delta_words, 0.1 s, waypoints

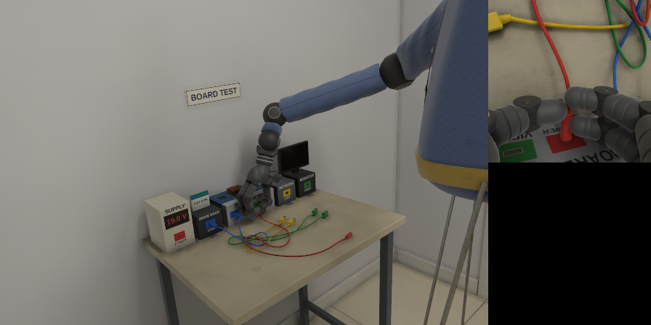R -23 545 1177, -31 91 -28, -70 -42 -58, 0, tips 0 -14 159, 15 4 159, -15 11 160. Base. Camera 585, -3 29 96, 100 10 0

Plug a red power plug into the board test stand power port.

R left 1 down 1 away 1 ccw 1 open 19t500493500i500517501m500509500 B500501500
